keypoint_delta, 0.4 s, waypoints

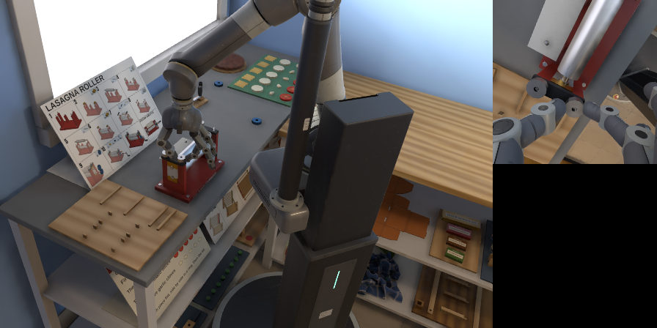R -128 842 1100, -2 100 0, 100 2 -1, 19, tips 0 -23 175, 30 95 177, 0 19 177, -30 94 176. Base. Camera 1870, 5 62 79, 100 -8 0

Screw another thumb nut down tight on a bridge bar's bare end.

R500498501499499479500500517t500498500i500500499m500502500r500500500 B500500500
